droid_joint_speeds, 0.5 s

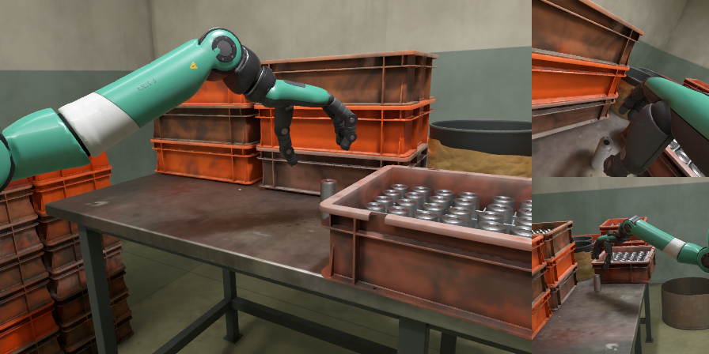R joints -20 10 106 -12 -61 29, 702 214 158, 31 20 -93, 95 -9 30, 85, tips 21 5 153, 30 111 154, 6 111 154. Camera 447 -495 289, 20 95 -24, 98 -22 -4

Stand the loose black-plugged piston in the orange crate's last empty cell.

[-0.21, -0.16, 0.02, -0.69, 0.14, 0.86, 0.29, 0.000, 0.000, 0.000, 0.000, 0.000, 0.000, 0.000, 0.000, 0.000]
